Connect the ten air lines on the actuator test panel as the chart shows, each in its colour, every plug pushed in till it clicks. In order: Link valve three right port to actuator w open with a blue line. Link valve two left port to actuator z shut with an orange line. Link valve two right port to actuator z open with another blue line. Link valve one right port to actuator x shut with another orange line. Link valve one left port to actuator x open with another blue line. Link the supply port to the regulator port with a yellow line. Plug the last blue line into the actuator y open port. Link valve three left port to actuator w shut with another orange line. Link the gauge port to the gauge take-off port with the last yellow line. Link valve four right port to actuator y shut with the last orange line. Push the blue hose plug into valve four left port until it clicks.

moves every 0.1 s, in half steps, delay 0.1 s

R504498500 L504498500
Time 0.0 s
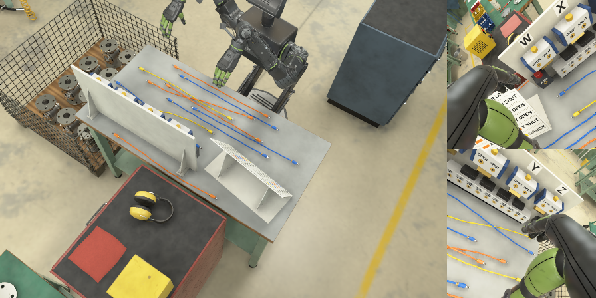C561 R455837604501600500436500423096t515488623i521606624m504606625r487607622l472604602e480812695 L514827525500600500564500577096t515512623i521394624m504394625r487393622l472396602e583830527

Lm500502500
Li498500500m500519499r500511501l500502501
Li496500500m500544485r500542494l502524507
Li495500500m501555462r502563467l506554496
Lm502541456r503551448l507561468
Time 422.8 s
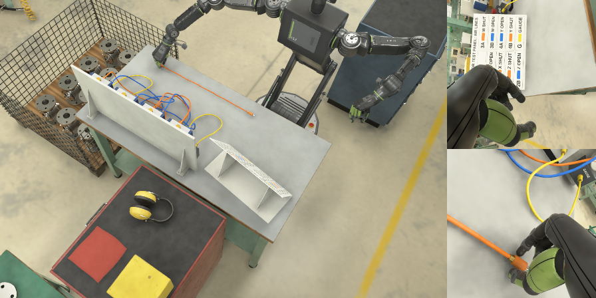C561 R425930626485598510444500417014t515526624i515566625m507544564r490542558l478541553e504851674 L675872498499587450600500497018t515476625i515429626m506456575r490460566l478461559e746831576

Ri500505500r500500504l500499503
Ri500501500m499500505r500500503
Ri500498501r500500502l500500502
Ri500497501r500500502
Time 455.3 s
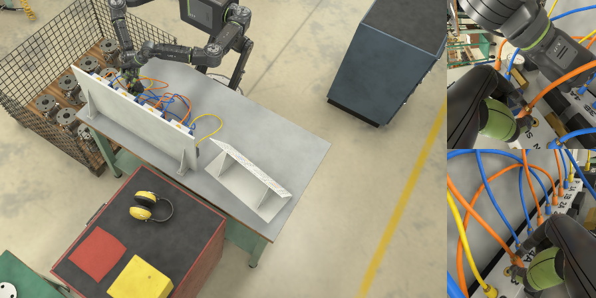C561 R393912551448571452582526449004t515533624i516558626m506544564r490543557l478541551e376845652 L399872545480575437579474444003t515466624i516441626m507455563r490457556l478458551e501833560

hold
hold
hold
hold
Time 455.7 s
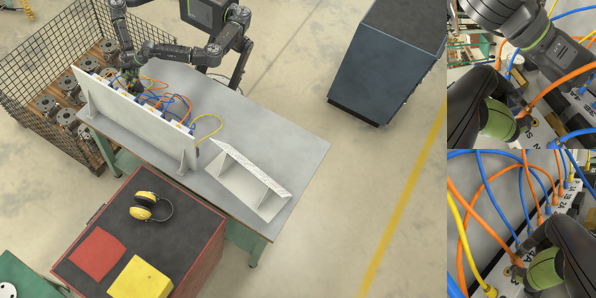C561 R393912551448571452582526449004t515533624i516558626m506544564r490543557l478541551e376845652 L399872545480575437579474444003t515466624i516441626m507455563r490457556l478458551e501833560

hold
hold
hold
hold
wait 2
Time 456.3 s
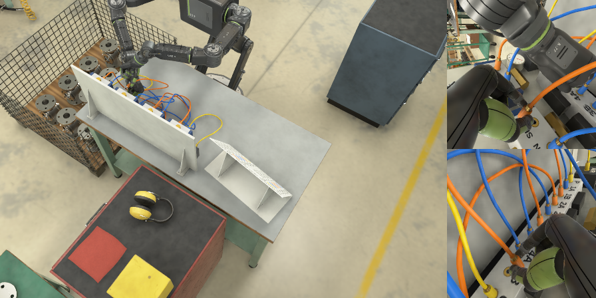C561 R393912551448571452582526449004t515533624i516558626m506544564r490543557l478541551e376845652 L399873545480575437579474444003t515466624i516441626m507455563r490457556l478458551e501833560

hold
hold
R500504500504500498500 L504504498504500498500
R496512500508502494500 L504512496506498496500
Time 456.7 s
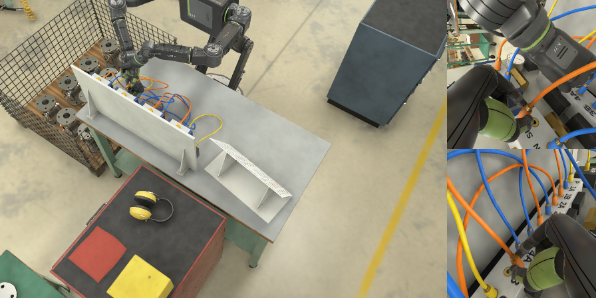C561 R393912551448571453582526449003t515533624i516558626m506544564r490543557l478541551e376845652 L399873545480575437579474444003t515466624i516441626m507455563r490457556l478458551e501833560

R492520498512504493500 L502522494510494495500
R490524495515504491500 L503526490512492493500
R492520496515504491500 L504522492510494493500
R494514498510504493500 L504516496506496494500
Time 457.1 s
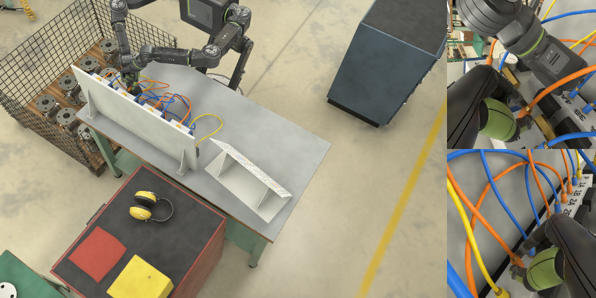C561 R391918550452578461582526449003t515533624i516558626m506544564r490543557l478541551e378847649 L400878543486581443580475446003t515466624i516441626m507455563r490457556l478458551e499836560

R498506500 L504508498
hold
hold
hold
hold
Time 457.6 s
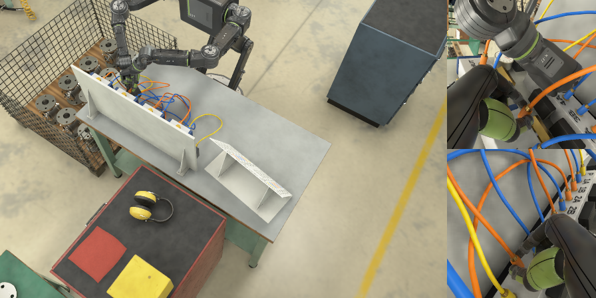C561 R390919550453581464582525449003t515533624i516558626m506544564r490543557l478541551e379848648 L400880543488582444580475446003t515466624i516441626m507455563r490457556l478458551e498837561

hold
R502496500t502511497i502488496 L502496500500498502500t501489497i502511496
R502496496t502511496i502487495m500501499 L502496500498496502500i502512496
R500496494t502513496i503485495r500500499 L500496496498496502500t501488496i502512496
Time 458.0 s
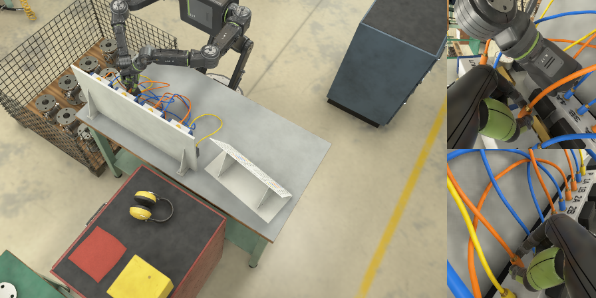C561 R390919550453581464582525449003t515533624i516558626m506544564r490543557l478541551e379848648 L400880543488582444581475446003t515466624i516441626m507455563r490457556l478458551e498837561

R498496492498502502500i502486495 L496496494498498502500
R497496490i502487496l500500499 L494496492m500500499
R495498490 L494498492
R494498492 L496498492
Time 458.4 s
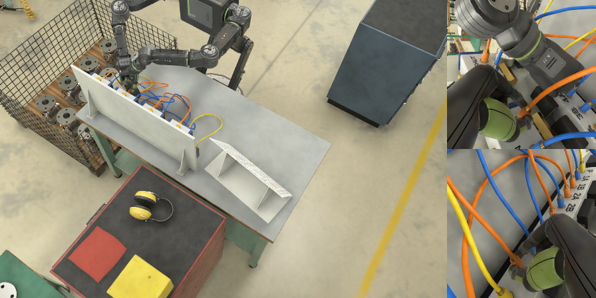C561 R389919548452580464582525448004t516533624i516557626m506545563r490543556l478541551e380849646 L399880541488581442582475448003t515466624i516441626m507455563r490457556l478458551e497837561

R498498494i502486495 L496496494
hold
Rt501516495i502483494 Lt501485496i502515495
R498498500t501519494i503481493 L502498496t502483494i503518493
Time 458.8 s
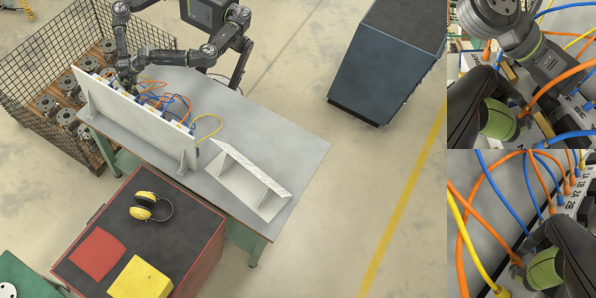C561 R388919547452580464582525448003t516533624i516557626m506545563r490543556l478541551e381850645 L398879540488581443582475448003t516465624i516441626m507455562r490457556l478458551e495837562

Rt502521492i504478491 Lt502480493i504520492
Rt503523491i505476489 Lt502478491i504523490
Rt503525490i505473488 Lt502476490i504525489
Rt503527489i506472487 Lt501474489i501526488
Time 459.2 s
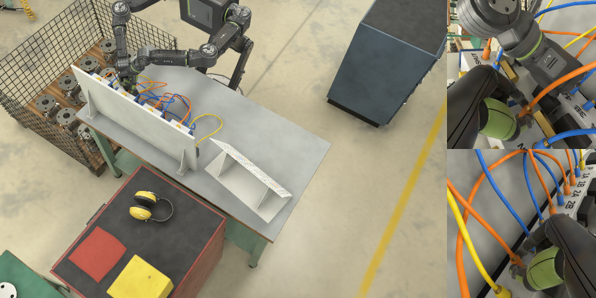C561 R388919547453580464582525448003t516534624i516557626m506545563r490543556l478541551e381850645 L398879539488581442582475448002t517465624i519441626m507455562r490457556l478458551e495837562

Ri505473487 Lt502475489
hold
hold
L502498500
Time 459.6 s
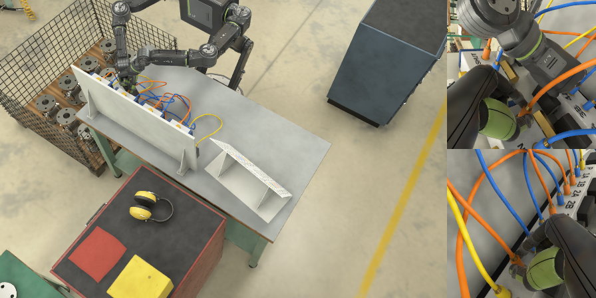C561 R388919547453580464582525448003t516534624i516557626m506545563r490543556l478541551e381850645 L398879539488581443582475448001t516464624i517441626m507455562r490457556l478458551e495837562

hold
hold
L500498498
L498498498
L498498498
